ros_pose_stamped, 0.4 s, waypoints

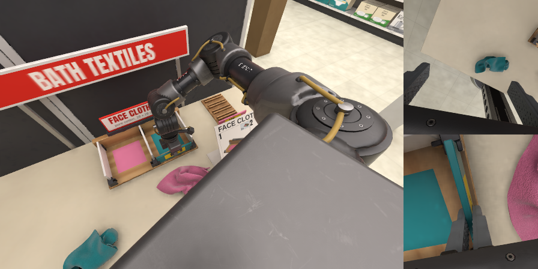R 456 -230 49, 0 0 -100, -96 28 0, 7. L 496 395 526, 0 0 -100, 0 -100 0, 110. Base. Head -45 55. Camera 101 -51 725, 41 -41 -82, -71 -71 0
right_pose: {position: {x: 0.4564, y: -0.2295, z: 0.0491}, orientation: {x: -0.600, y: 0.800, z: 0.000, w: 0.000}}
right_gripper: {position: 0.0070}
left_pose: {position: {x: 0.4958, y: 0.3945, z: 0.5263}, orientation: {x: 1.000, y: 0.000, z: 0.000, w: 0.000}}
left_gripper: {position: 0.1100}
base: {forward: 0.0000, left: 0.0000, turn_left: 0.000}
head: {pan: -0.785, tilt: 0.960}

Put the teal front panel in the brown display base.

right_pose: {position: {x: 0.4567, y: -0.2295, z: 0.0490}, orientation: {x: -0.604, y: 0.797, z: 0.000, w: 0.000}}
right_gripper: {position: 0.0340}
left_pose: {position: {x: 0.4958, y: 0.3938, z: 0.5263}, orientation: {x: 1.000, y: 0.000, z: 0.000, w: 0.000}}
head: {pan: -0.784, tilt: 0.960}
